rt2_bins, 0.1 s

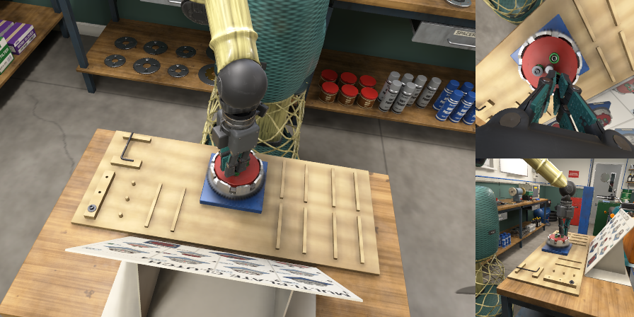R 689 31 124, 0 0 -100, 73 68 0, 8. Camera 1171 104 752, -62 -8 -78, -23 97 8

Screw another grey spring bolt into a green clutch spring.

0 126 128 128 128 127 85 255
